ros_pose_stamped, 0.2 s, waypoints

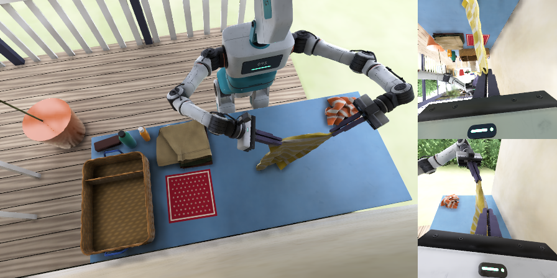R 587 -92 454, 29 86 -42, 95 -32 0, 4. L 599 133 455, 20 -89 -42, 98 22 0, 4. Base. Camera 850 -400 1296, -37 6 -93, 22 98 -3
right_pose: {position: {x: 0.5870, y: -0.0920, z: 0.4545}, orientation: {x: -0.684, y: -0.493, z: -0.436, w: 0.314}}
right_gripper: {position: 0.0043}
left_pose: {position: {x: 0.5988, y: 0.1335, z: 0.4550}, orientation: {x: 0.526, y: 0.659, z: -0.336, w: 0.421}}
left_gripper: {position: 0.0043}
base: {forward: 0.0000, left: 0.0000, turn_left: 0.000}

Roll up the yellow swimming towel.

right_pose: {position: {x: 0.5870, y: -0.0926, z: 0.4547}, orientation: {x: -0.685, y: -0.492, z: -0.436, w: 0.313}}
right_gripper: {position: 0.0000}
left_pose: {position: {x: 0.5989, y: 0.1341, z: 0.4552}, orientation: {x: 0.525, y: 0.659, z: -0.335, w: 0.421}}
left_gripper: {position: 0.0000}
